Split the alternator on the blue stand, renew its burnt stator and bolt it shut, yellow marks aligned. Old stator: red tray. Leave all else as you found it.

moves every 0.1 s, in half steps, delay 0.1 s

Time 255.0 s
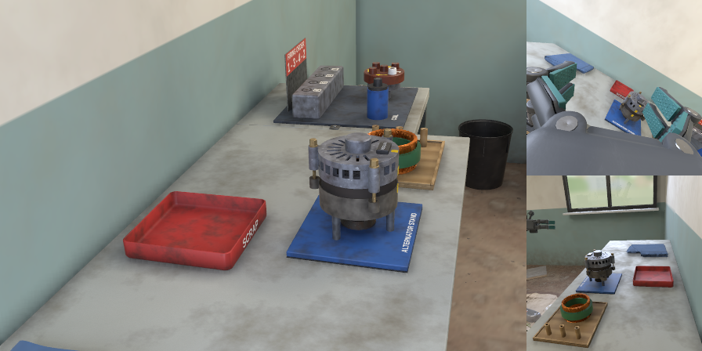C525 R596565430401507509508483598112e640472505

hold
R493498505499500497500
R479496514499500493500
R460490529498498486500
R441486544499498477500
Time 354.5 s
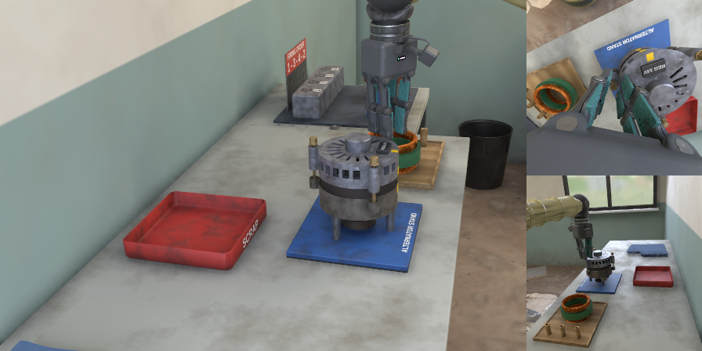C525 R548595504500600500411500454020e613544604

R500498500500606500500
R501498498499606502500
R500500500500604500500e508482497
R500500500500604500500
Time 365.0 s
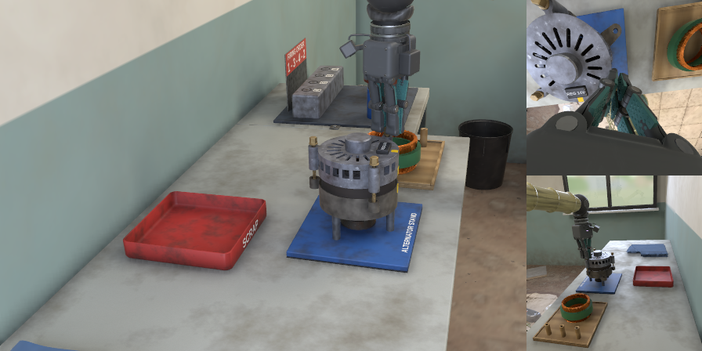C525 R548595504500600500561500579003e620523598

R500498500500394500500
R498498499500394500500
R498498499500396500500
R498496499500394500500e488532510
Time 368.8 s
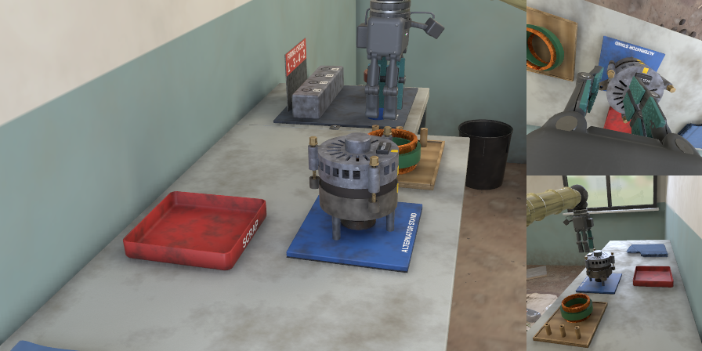C525 R545585503495600499456497410059e612544603

R482498484488598514500
R482498484484596514500
R482498484482596513500
R482498484480594512500e504488497
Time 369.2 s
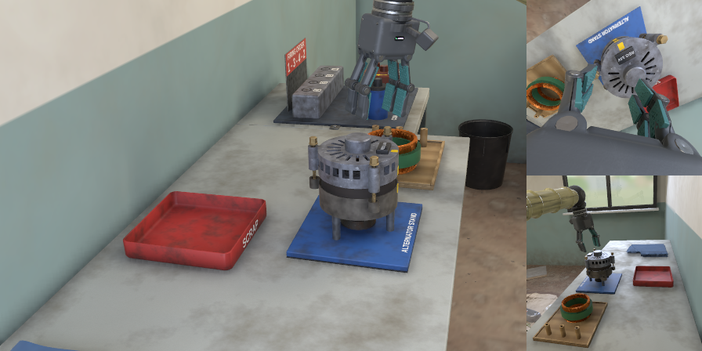C525 R541585499483599497409483463065e613540602

R482498484476594512500
R482498484474592511500
R483496484471592512500
R482498484469592511500e503492499
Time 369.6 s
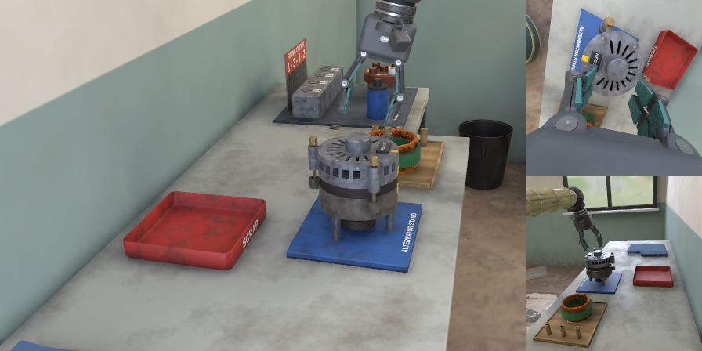C525 R537585496472596495409475534065e614537601

R481496485465590511500e501496498
R482498486463588510500e501496498
R485498485464584508500
R487498486469568507500
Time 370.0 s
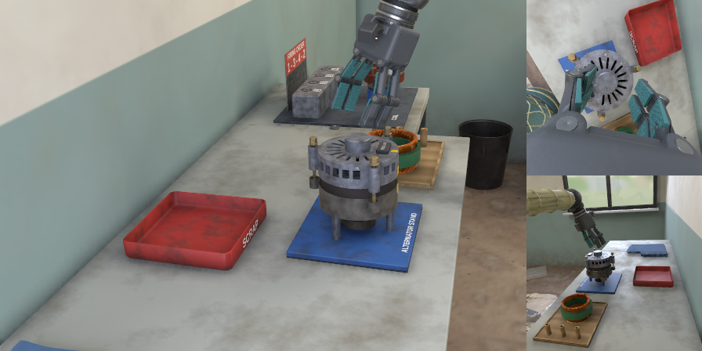C525 R533584493461592494454487588065e614535601

R489498490477548506500
R494498495485528503500
hold
hold
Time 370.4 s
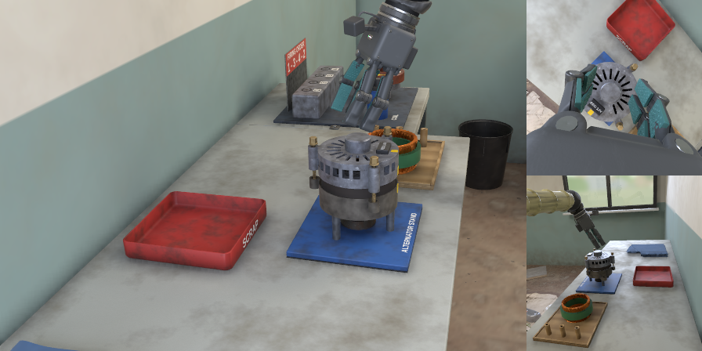C525 R531584491456590493484500599065e614534600

R500502500
R500510500
R500520500
R500530500
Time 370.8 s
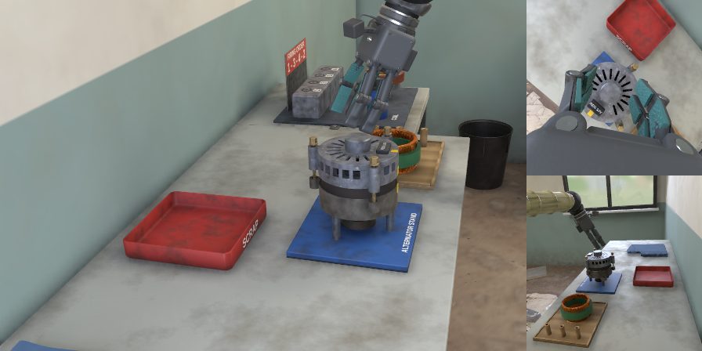C525 R531586491456590493484500599065e614534600

R500536500
R500532500
R500522500
R500510500
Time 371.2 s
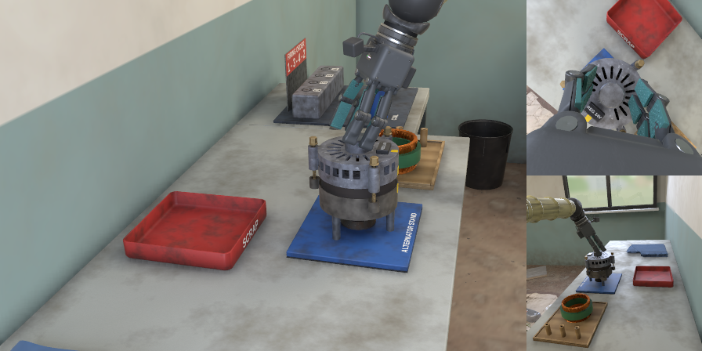C525 R531593491456590493484500599065e613536600

hold
hold
R501500498500500500460
R501500498500500500460
R501500498500500500460
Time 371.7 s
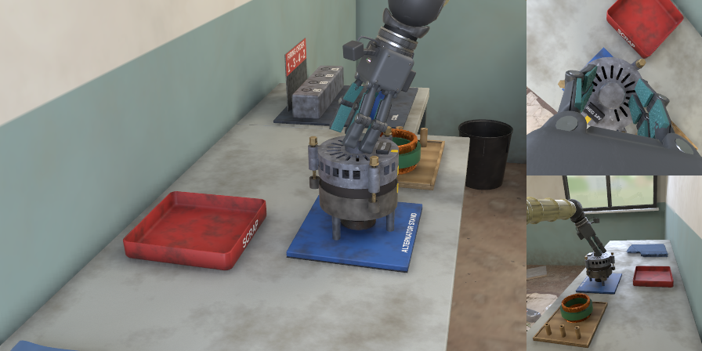C525 R531594491456590493484500599065e613537601

R500498500500500500460
R500498500500500500490
R500498500500500500490
R500498500500500500490
R500494500
R501488498
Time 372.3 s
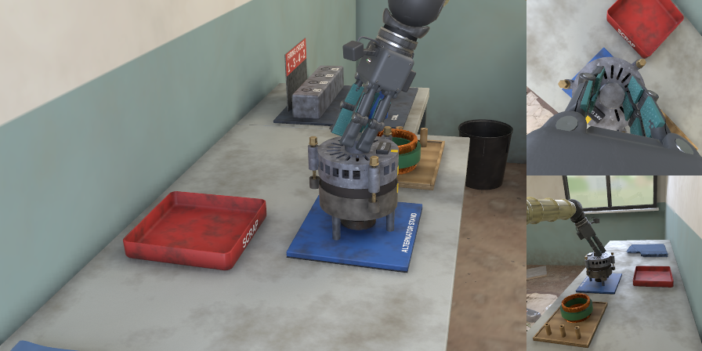C525 R531594491456590493484500599042e613537601

R501484498
R501482498
R501480498e500500500
R500478500
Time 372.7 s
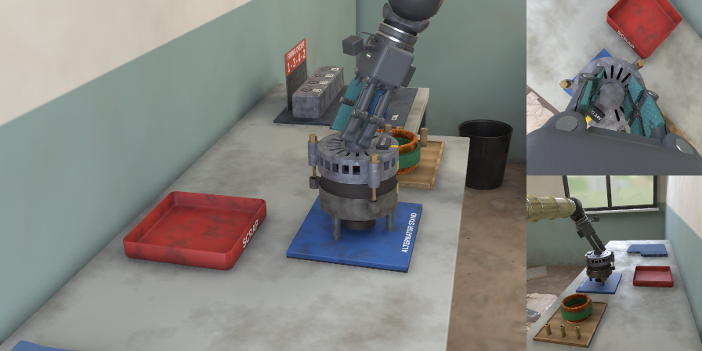C525 R531591491457590493484500599042e613536600

R502476501
R503472499
R503478499
hold
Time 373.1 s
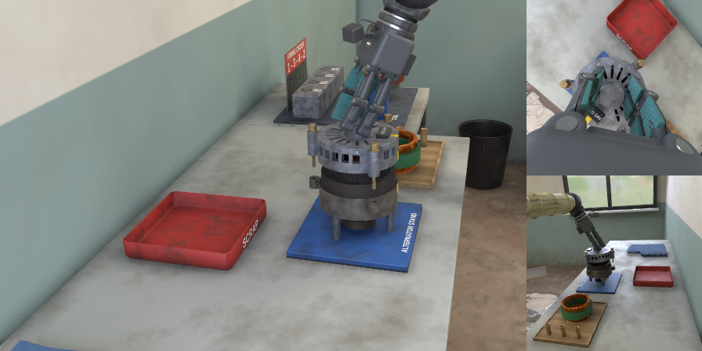C525 R531586491456590493484500599042e614535600

hold
hold
hold
hold
R501478498
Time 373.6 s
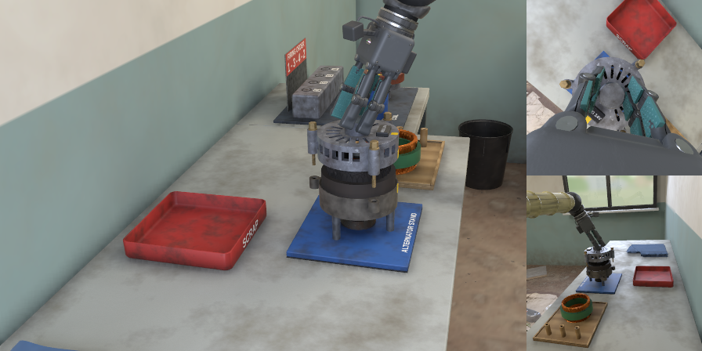C525 R531586491456590493484500599042e614535600

R500458496
R499438481500498500500
R490430463500496500500
R479446432502492501500
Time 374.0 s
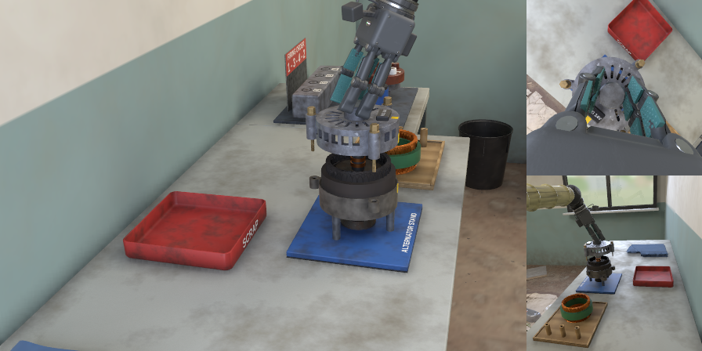C525 R530577489457590492482500598042e614532598

R471472408502488501500e452482427
R467490395500486500500
R469496396498486499500
R469496396499486502500
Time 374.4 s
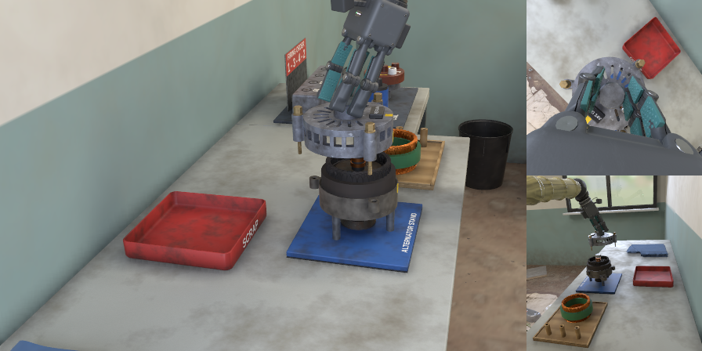C525 R524572469458590489474500597042e605527583

R468498397499486502500
R468508397499486502500
R470522403499488502500e456516420
R477548420500490500500
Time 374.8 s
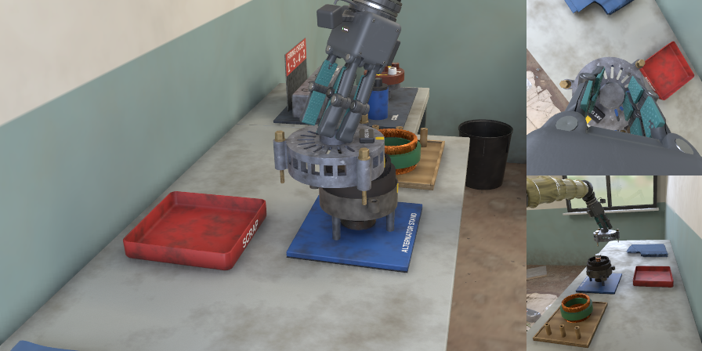C525 R517573447459590484464500593042e596526565

R481574441500492500500
R491594470499496502500
R498602490499498502500
R502600501
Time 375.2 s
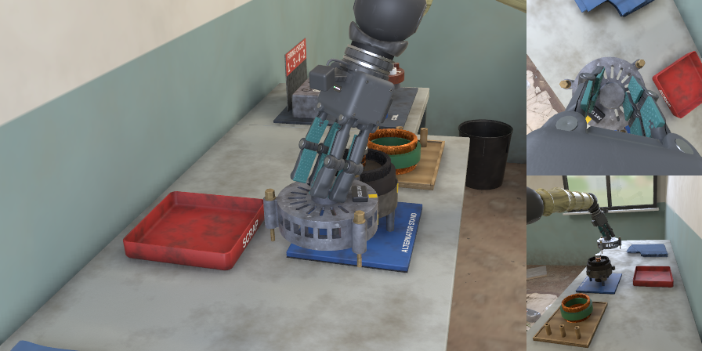C525 R513591436460590483460500592042e588533554

R503592504
R503568504
R503544504e491528504
R502518501e495516502
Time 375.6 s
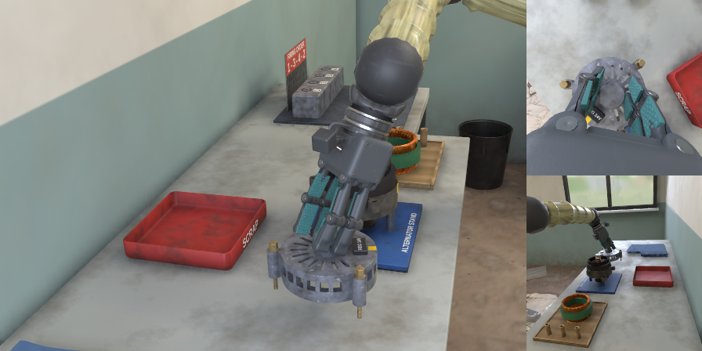C525 R513609436459590482460500592042e585541555

hold
hold
hold
hold
R502510501
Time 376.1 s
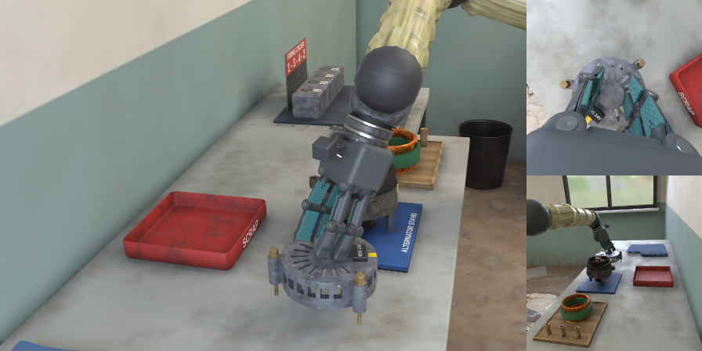C525 R513610436460590482460500592042e584543555

R502522501
R502530501
R502530501
R503530499
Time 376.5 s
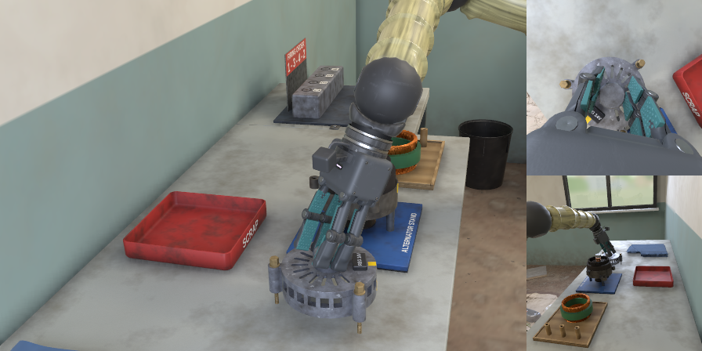C525 R513615436460590482460500592042e583545555

R501528498
R501526498
R502520501
R502508501
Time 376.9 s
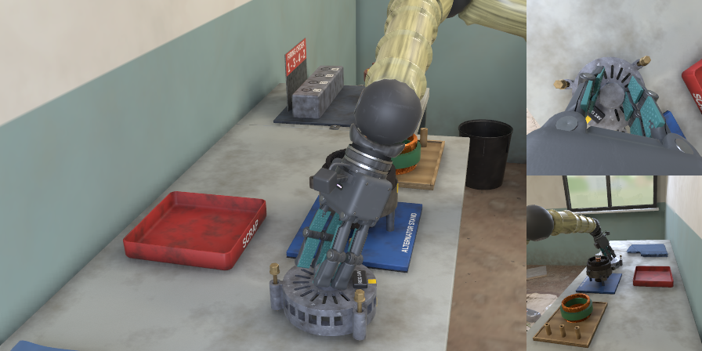C525 R513622436460590482460500592042e582548554

R502502501
hold
hold
R500504500500500500522
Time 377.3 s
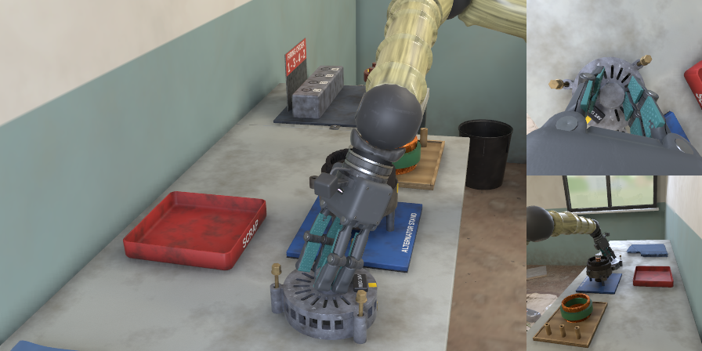C525 R513623436459590482460500592042e582548554

hold
hold
hold
R500490500
